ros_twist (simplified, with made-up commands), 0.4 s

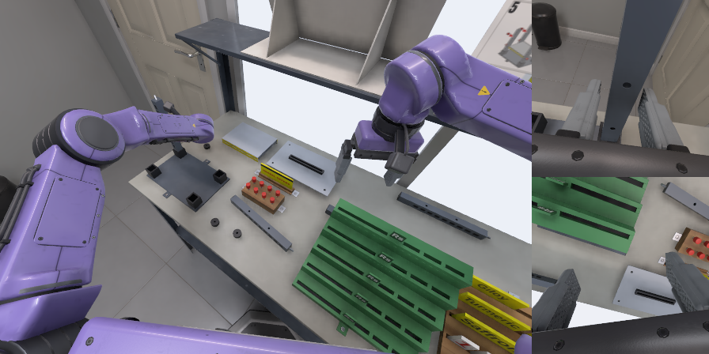R 420 -170 305, 0 0 -100, 0 100 0, 94. L 712 423 150, 45 79 -41, 87 -50 0, 43. Base. Head 6 52. Camera 125 7 649, 62 6 -78, 10 -99 0

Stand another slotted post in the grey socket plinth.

right_twist: {linear: {x: 0.043, y: -0.060, z: -0.035}, angular: {x: 0.05, y: -0.44, z: 0.05}}
right_gripper: {position: 0.037}
left_twist: {linear: {x: -0.050, y: -0.086, z: 0.049}, angular: {x: 0.00, y: 0.00, z: 0.00}}
left_gripper: {position: 0.043}
cmd_vel: {linear: {x: 0.000, y: 0.000}, angular: {z: 0.000}}
head: {pan: 0.00, tilt: 0.00}
